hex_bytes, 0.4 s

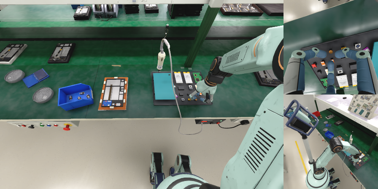R 332 596 350, -1 100 0, -72 0 70, 25, tips 0 -20 132, 17 10 133, -17 10 133. Base. Head 5 58. Camera 636, 0 85 53, 100 0 0

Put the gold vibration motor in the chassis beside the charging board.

7FE7FE818800800800D34800800800800800800800800800800800800800800
